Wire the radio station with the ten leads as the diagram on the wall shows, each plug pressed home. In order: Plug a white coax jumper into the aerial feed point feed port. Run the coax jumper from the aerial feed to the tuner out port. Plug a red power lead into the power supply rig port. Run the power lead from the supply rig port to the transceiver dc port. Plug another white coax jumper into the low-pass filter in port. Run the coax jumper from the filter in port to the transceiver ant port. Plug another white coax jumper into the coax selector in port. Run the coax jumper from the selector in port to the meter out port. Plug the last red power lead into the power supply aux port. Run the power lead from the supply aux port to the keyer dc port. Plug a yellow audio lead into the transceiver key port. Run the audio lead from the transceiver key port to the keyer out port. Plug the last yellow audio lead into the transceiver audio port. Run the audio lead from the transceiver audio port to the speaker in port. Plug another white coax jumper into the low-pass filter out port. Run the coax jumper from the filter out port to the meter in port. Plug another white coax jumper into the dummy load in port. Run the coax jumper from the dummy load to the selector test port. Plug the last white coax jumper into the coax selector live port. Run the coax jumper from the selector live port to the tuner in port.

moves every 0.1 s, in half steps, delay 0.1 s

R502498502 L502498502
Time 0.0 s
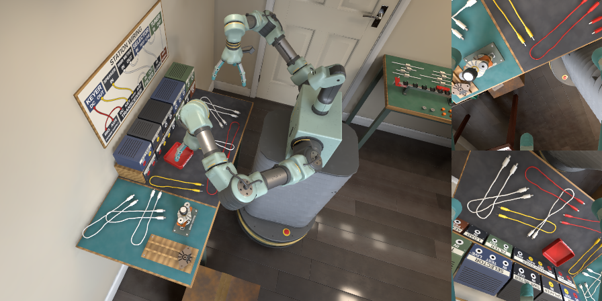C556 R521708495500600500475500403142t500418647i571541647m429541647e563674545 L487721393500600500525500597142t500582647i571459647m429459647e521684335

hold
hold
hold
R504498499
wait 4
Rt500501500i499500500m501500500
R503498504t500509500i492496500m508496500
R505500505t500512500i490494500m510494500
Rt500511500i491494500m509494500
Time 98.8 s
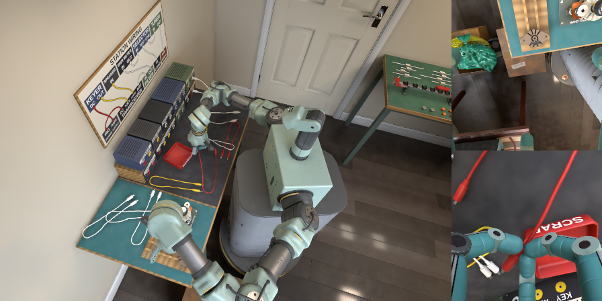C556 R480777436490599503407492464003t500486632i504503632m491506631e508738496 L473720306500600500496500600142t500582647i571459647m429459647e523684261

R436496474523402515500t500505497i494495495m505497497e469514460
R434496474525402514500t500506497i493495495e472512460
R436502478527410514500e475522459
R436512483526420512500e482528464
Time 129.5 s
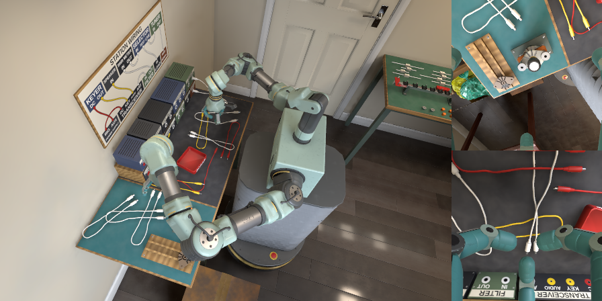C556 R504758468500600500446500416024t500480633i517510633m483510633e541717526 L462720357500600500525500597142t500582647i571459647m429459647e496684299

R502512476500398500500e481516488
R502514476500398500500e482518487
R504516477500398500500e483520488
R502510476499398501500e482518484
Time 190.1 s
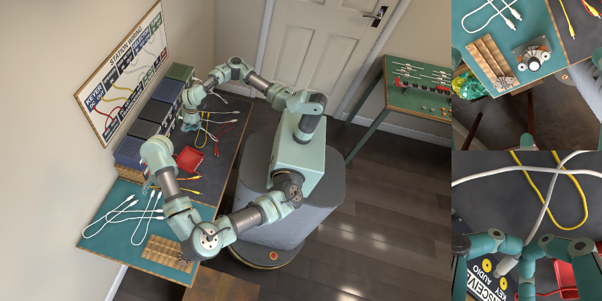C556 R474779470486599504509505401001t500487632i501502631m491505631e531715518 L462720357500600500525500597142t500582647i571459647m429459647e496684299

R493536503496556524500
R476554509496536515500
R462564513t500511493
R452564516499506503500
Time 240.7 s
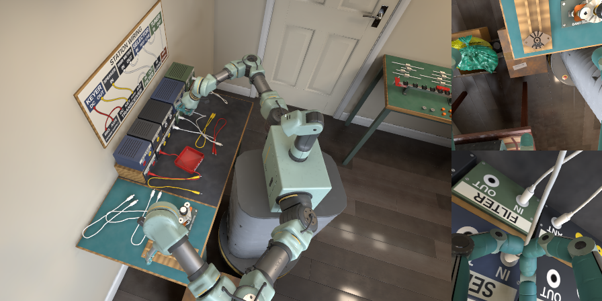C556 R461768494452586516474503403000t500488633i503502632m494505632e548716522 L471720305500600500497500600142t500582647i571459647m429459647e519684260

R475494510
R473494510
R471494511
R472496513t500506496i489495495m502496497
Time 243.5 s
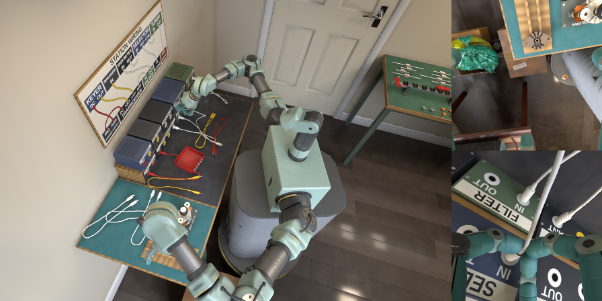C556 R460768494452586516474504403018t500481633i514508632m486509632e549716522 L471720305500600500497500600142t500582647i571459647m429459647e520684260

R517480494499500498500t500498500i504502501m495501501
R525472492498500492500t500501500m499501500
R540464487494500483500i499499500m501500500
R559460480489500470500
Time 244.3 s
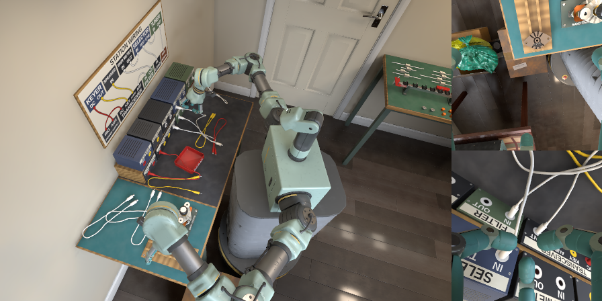C556 R479757488483598505475501403024t500480633i518510633m483510633e548712521 L471720305500600500497500600142t500582647i571459647m429459647e520684260

R549472482488498463500
hold
hold
hold
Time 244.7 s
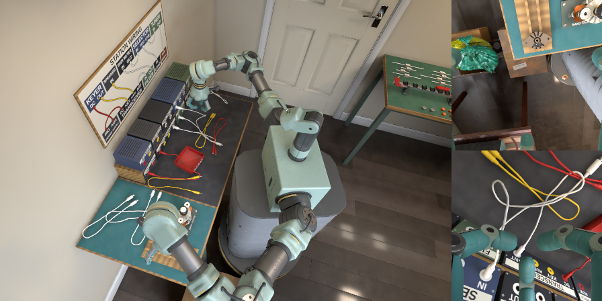C556 R485754486498600500476500403024t500480633i518510633m483510633e546710521 L471720305500600500497500600142t500582647i571459647m429459647e520684260

R504496498
hold
B500500499
R502498499 B500500490
B500500475
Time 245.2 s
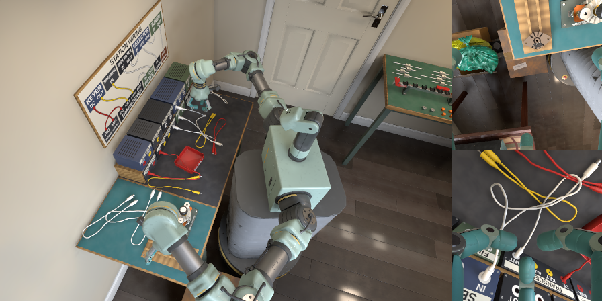C556 R487754486499600500475500403024t500480633i518510633m483510633e547709521 L470720306500600500498500600142t500582647i571459647m429459647e519684260

B500499458
B500499444
B499499435
B499499432
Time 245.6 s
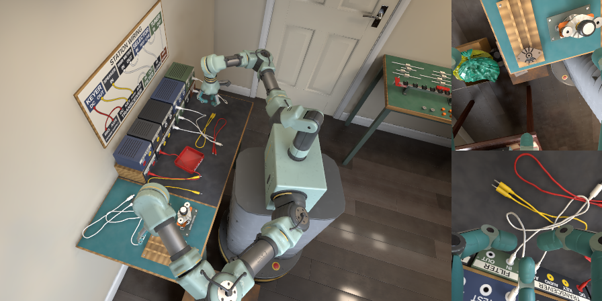C556 R504754500499600500460500408024t500480633i518510633m483510633e569710525 L460720325500600500513500599142t500582647i571459647m429459647e501684272

B500499435
B500500443
B500500456
B500499472
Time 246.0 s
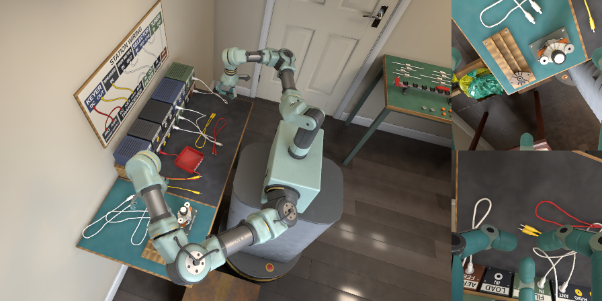C556 R527754513499600500445500417024t500480633i518510633m483510633e594710526 L453720348500600500530500595142t500582647i571459647m429459647e485684287

hold
hold
hold
hold
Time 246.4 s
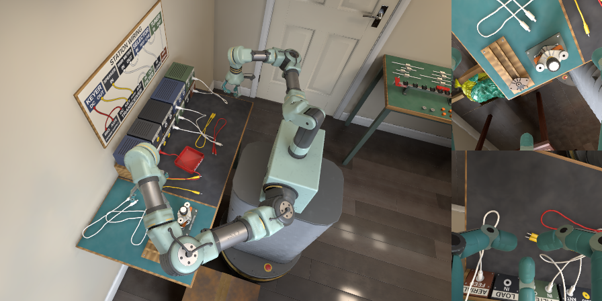C556 R528754513499600501444500417024t500480633i518510633m483510633e597710526 L453720349500600500531500595142t500582647i571459647m429459647e483684289

hold
hold
R500500492500488500500
R497502483500474500500
R492506470500450500500
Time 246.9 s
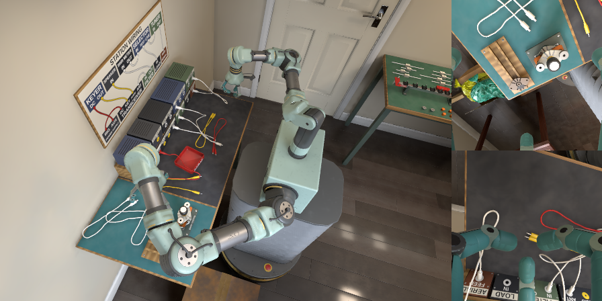C556 R528754513499600500447500415024t500480633i518510633m483510633e596710526 L453720349500600500531500595142t500582647i571459647m429459647e483684289

R489510459500430500500
R487516449500412500500
R486516445500406500500
R484516444500402500500
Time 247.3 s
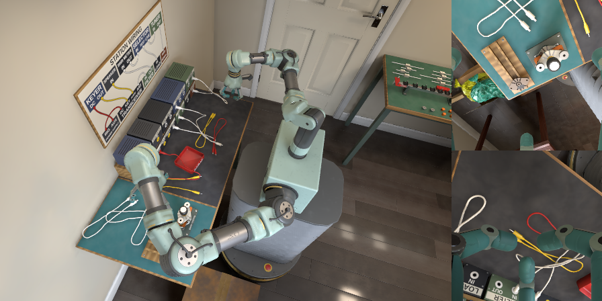C556 R526757506499600500486500401024t500480633i518510633m483510633e592710526 L453720349500600500531500595142t500582647i571459647m429459647e483684289

R484516444500402500500
R484516444500402500500
R486518445500402500500
R486516445500402500500
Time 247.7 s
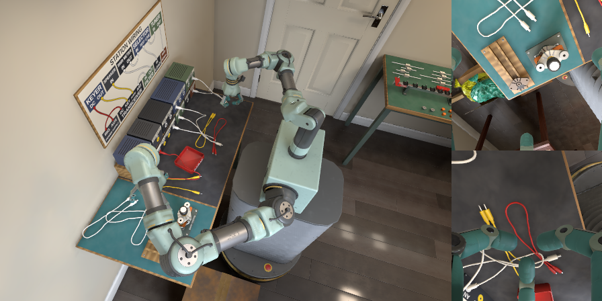C556 R523760496499600500549500413024t500480633i518510633m483510633e586712526 L453720349500600500531500595142t500582647i571459647m429459647e483684289

R486516445500402500500
R484516444500402500500
R484518444500402500500
R484518444500402500500
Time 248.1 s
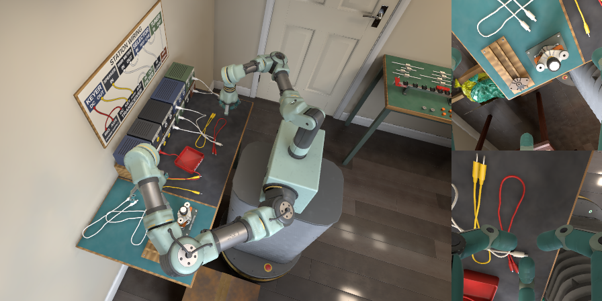C556 R520763488500600500585500448024t500480633i518510633m483510633e578715525 L453720349500600500531500595142t500582647i571459647m429459647e483684289

R486518445500402500500
R486516445500402500500
R486516445500402500500
R486516445500402500500
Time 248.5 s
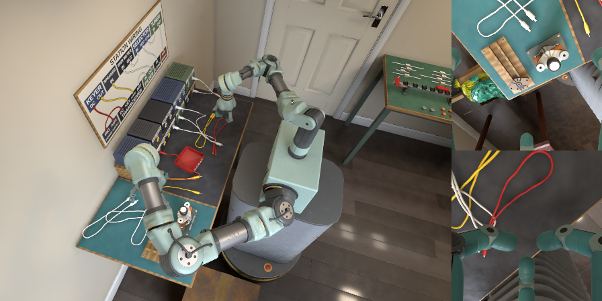C556 R517767477500600500599500511024t500480633i518510633m483510633e568719523 L453720349500600500531500595142t500582647i571459647m429459647e483684289

R484516444500402500500
R486518445500402500500
R485516447500402500500
R485516447499404501500
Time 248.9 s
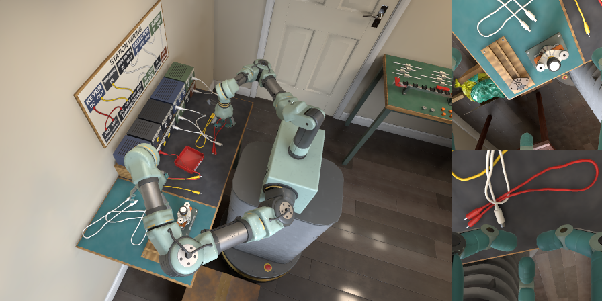C556 R514770469500600500581499558024t500480633i518510633m483510633e559724520 L453720349500600500531500595142t500582647i571459647m429459647e483684289

R485516449499410501500
R489512459500426500500
R494508472500448500500
R498502484500470500500
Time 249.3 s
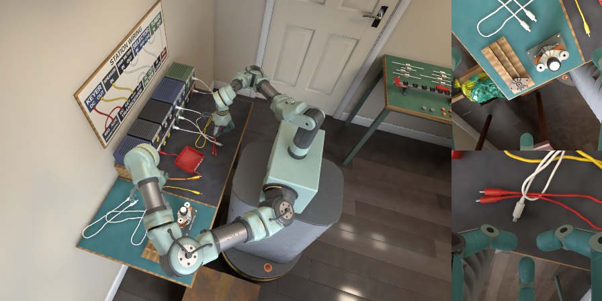C556 R512773461500600500543500590024t500480633i518510633m483510633e551729516 L453720349500600500531500595142t500582647i571459647m429459647e483684289

R500500492
hold
hold
R503498500
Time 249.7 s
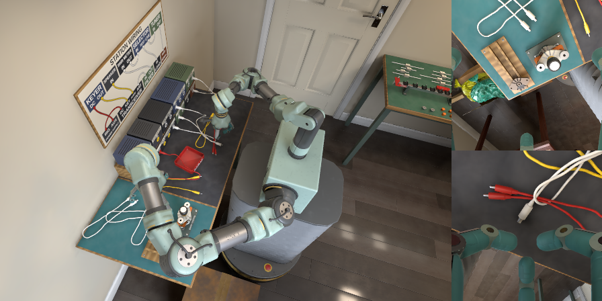C556 R511773460500600500534500594024t500480633i518510633m483510633e550730516 L453720349500600500531500595142t500582647i571459647m429459647e483684289

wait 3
R503498503
hold
hold
R503498500
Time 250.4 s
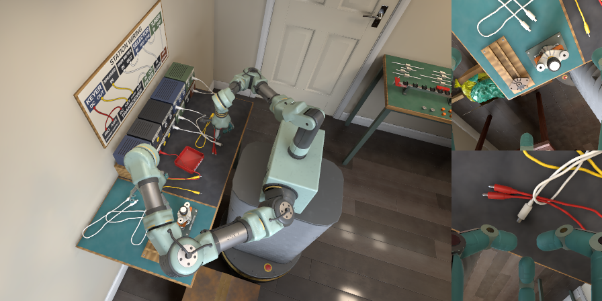C556 R512773460500600500535500594024t500480633i518510633m483510633e551730516 L453720349500600500531500595142t500582647i571459647m429459647e483684289

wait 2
R504510498t500497500i502501500m497502500
R504524498500502500500
R506550497500504500500m498501500
R507570498500506500500i501501500
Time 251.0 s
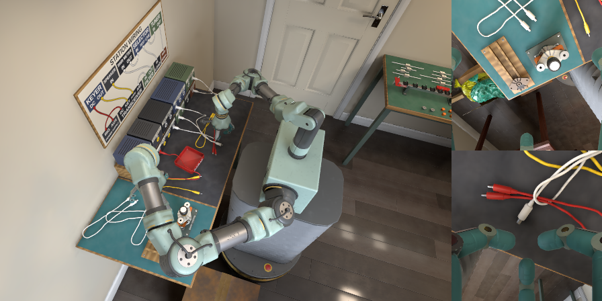C556 R512777460500600500535500593029t500478633i519511633m480511633e551733516 L453720349500600500531500595142t500582647i571459647m429459647e483684289

R508582497500506500500
R508580500501506501500
R507566498
R504552498
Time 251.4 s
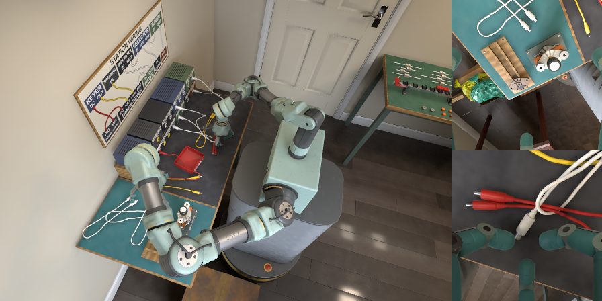C556 R513791460500600500539500592029t500477633i520511633m480511633e555744514 L453720349500600500531500595142t500582647i571459647m429459647e483684289

R503538497499502501500
R501530499
R503520500
R501514501
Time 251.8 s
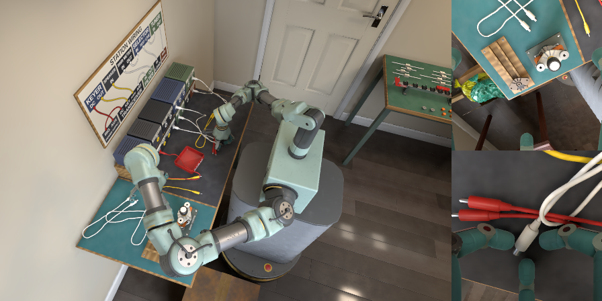C556 R513797459500600500539500592029t500477633i520511633m480511633e557749513 L453720349500600500531500595142t500582647i571459647m429459647e483684289

hold
hold
hold
hold
Rt500505500i496497500m504498500
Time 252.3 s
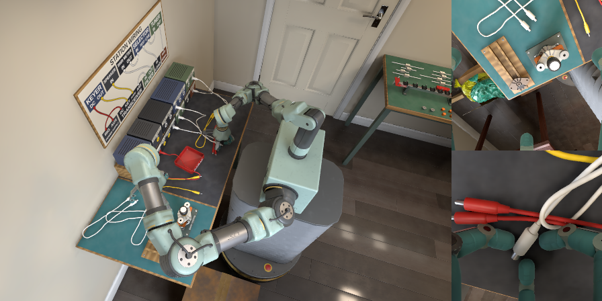C556 R513798459500600500540500592029t500477633i519511632m480511632e557750513 L453720349500600500531500595142t500582647i571459647m429459647e483684289

hold
Rt500505500m504498500
Rt500503500i496498500m504498500
Rt500501500i496498500m504498500
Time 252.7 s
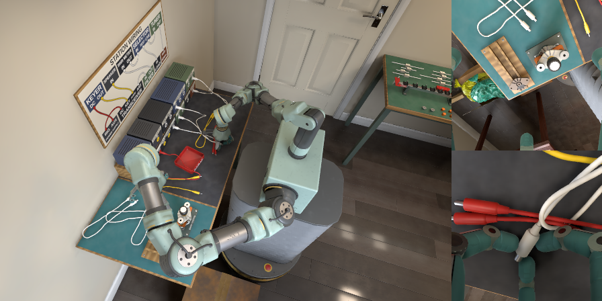C556 R513798460500600500540500592019t500483633i515509632m485509632e557750513 L453720349500600500531500595142t500582647i571459647m429459647e483684289

Rt500498500i501500500m501499500
Rt500501499i497498498m503498498
Rt500505496i493496495m506496495
Rt500508496i490494494m508495494
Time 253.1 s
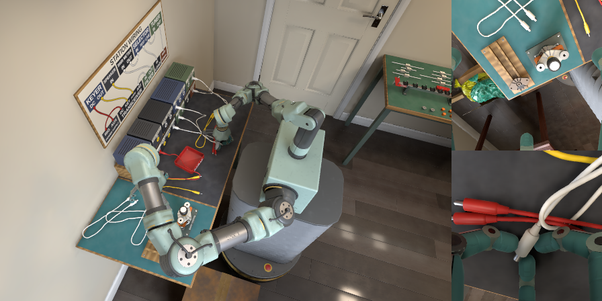C556 R513798460500600500540500592015t500483632i513508631m488507631e557750513 L453720349500600500531500595142t500582647i571459647m429459647e483684289

hold
R503496500t500508497m505496498
R504492498i496494497
R516490504t500508496m504495498
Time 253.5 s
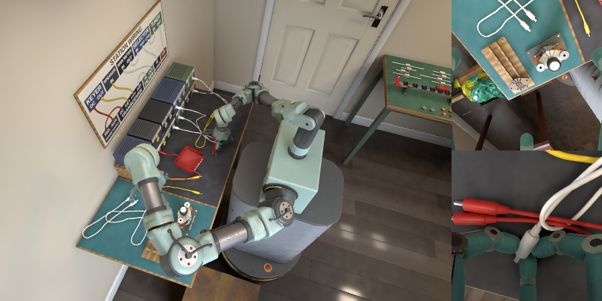C556 R513798459500600500539500592011t500484632i510508630m491507630e557750513 L453720349500600500531500595142t500582647i571459647m429459647e483684289

R531490511
R550494517
R558498520
R550500517501500499500t500508495i496493496m503494497
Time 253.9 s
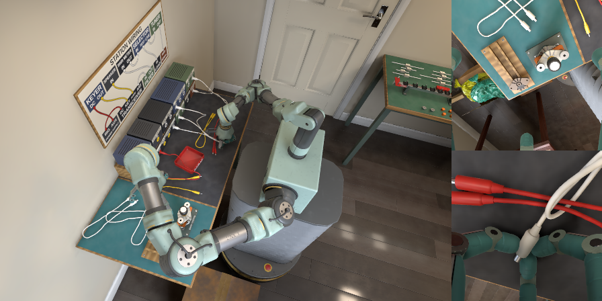C556 R520797462500600500539500592010t500484632i510508630m491507630e563748516 L453720349500600500531500595142t500582647i571459647m429459647e483684289

R534502510
R516504504
hold
Ri497492496m502494497
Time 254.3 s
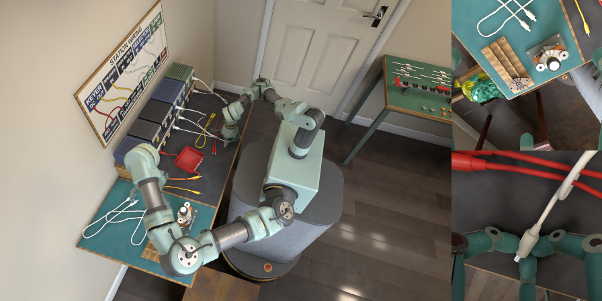C556 R524798463500600500539500592010t500484632i510507630m491507630e567748517 L453720349500600500531500595142t500582647i571459647m429459647e483684289

hold
hold
Rt500504497i498496498m501497499
R501498499499500501500t500501500i499500500m500500501
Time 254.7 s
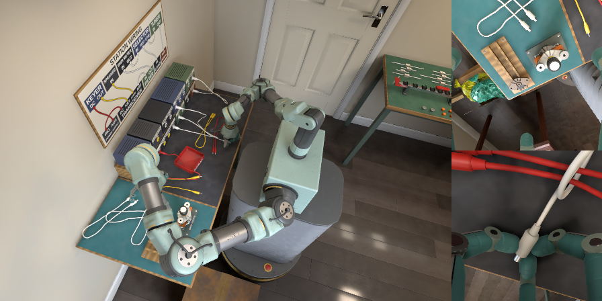C556 R524798463500600500539500592011t500483632i510507630m491507630e567748517 L453720349500600500531500595142t500582647i571459647m429459647e483684289

Rt500499500i501501500m499501500
Rt500498500i503501500m497501500
R503496500t500497500i503501500m497501500
R503494500m497501500
